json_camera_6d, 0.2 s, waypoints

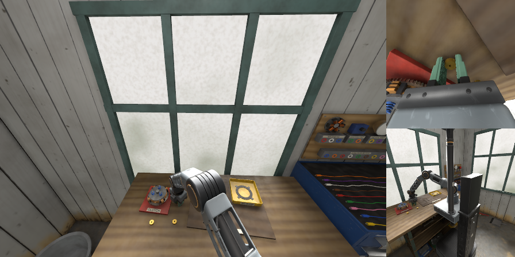R -87 445 783, 0 89 46, 75 30 -58, 22. Base. Camera 771, 0 -89 -46
{"arm": {"position": [-0.087, 0.445, 0.783], "rotation": [0.657, -0.349, 0.669, 0.754, 0.304, -0.582], "gripper": 0.022}, "base": [0.000, 0.000, 0.000]}

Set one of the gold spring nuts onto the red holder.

{"arm": {"position": [-0.087, 0.442, 0.781], "rotation": [0.658, -0.348, 0.668, 0.753, 0.304, -0.584], "gripper": 0.000}, "base": [0.000, 0.000, 0.000]}
